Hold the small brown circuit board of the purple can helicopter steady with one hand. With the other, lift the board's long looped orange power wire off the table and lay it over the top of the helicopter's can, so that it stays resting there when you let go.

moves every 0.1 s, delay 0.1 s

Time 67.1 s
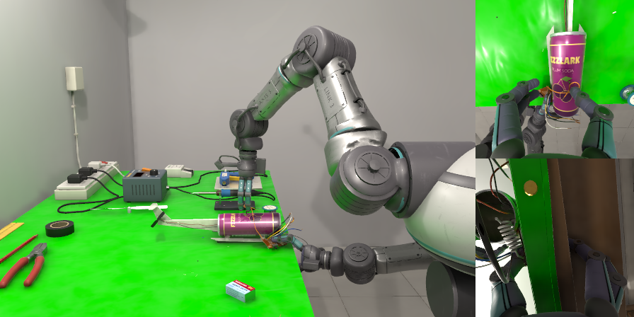C512 R521597465407505536503600494050t500467596i508514597m492541593e614580439 L505570471496600496515504599036t500524596i508477597m492477597e537494441

R502494500499500500500t500499500i500499500m500500499
R501493500498497495500i500499499m500501499
R500494501497496492500t500497500i500498499 L500499500
R500495501497496492500t500497500i500497499m500503500
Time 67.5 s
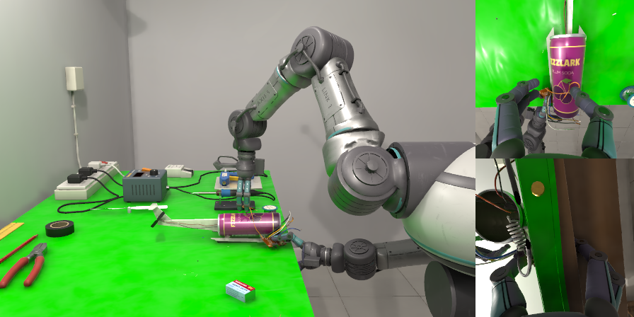C512 R521595465406511533508599491052t500468596i508520598m492541593e615575445 L505570471497600496515504599036t500524596i508477597m492477597e537494441

Rt500496500i500496499m500503500
R500499500500499499500t500497500i500494498m500502500
Rt500499500i500492498m500499500
Rt500504500i500496498m500490504
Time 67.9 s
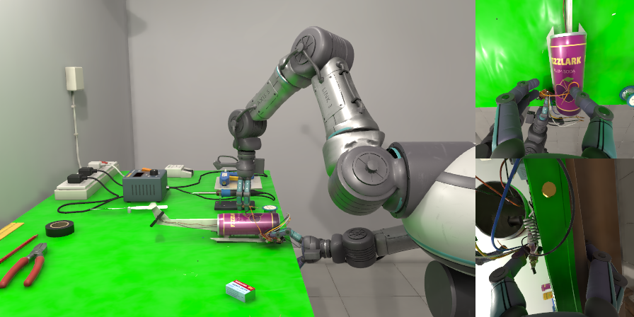C512 R521594465406517530514598490057t500465596i508523598m492544593e615572447 L505570471497600496515504599036t500524596i508477597m492477597e537494441

R501499500t500506500i500498499m500486504
Ri500499499
Ri500499499m500491501 L501500500
Ri500499500m500494501
